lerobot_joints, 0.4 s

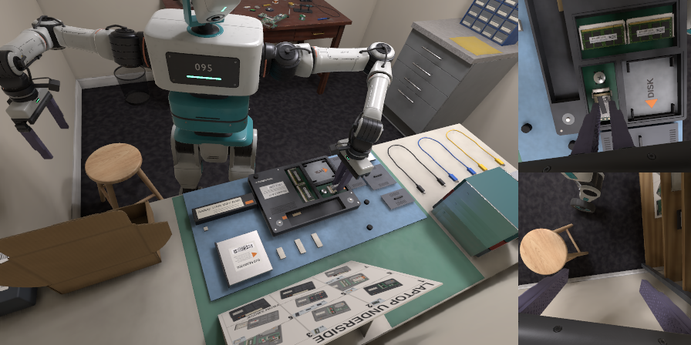R joints 105 116 -94 129 -89 101 -82, 230 -481 977, 0 0 -100, 100 9 0, 128. L joints 63 100 -75 120 -92 78 -48, 301 469 910, 0 1 -100, -93 -38 0, 16. Torso joints 385. Base. Camera 851 117 1631, -63 8 -77, 0 100 9
{"right_j1.pos": 104.7, "right_j2.pos": 115.6, "right_j3.pos": -94.4, "right_j4.pos": 128.7, "right_j5.pos": -89.4, "right_j6.pos": 100.6, "right_j7.pos": -81.9, "right_grip.pos": 100, "left_j1.pos": 63.4, "left_j2.pos": 100.3, "left_j3.pos": -74.8, "left_j4.pos": 119.6, "left_j5.pos": -91.6, "left_j6.pos": 78.5, "left_j7.pos": -47.8, "left_grip.pos": 13, "t1.pos": 385.2, "forward.pos": 0.0, "left.pos": 0.0, "turn_left.pos": 0.0}

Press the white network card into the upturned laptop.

{"right_j1.pos": 104.7, "right_j2.pos": 115.7, "right_j3.pos": -94.4, "right_j4.pos": 128.7, "right_j5.pos": -89.4, "right_j6.pos": 100.6, "right_j7.pos": -82.0, "right_grip.pos": 100, "left_j1.pos": 63.4, "left_j2.pos": 100.4, "left_j3.pos": -74.8, "left_j4.pos": 119.7, "left_j5.pos": -91.6, "left_j6.pos": 78.5, "left_j7.pos": -47.8, "left_grip.pos": 35, "t1.pos": 385.3, "forward.pos": 0.0, "left.pos": 0.0, "turn_left.pos": 0.0}
